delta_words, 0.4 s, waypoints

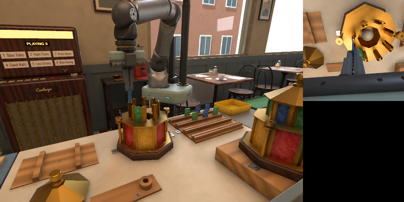R -80 128 539, 0 100 0, 90 0 43, 2. Base. Camera 362, -1 32 95, 100 2 0

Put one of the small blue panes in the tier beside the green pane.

R right 1 down 25 close 2 B500500500
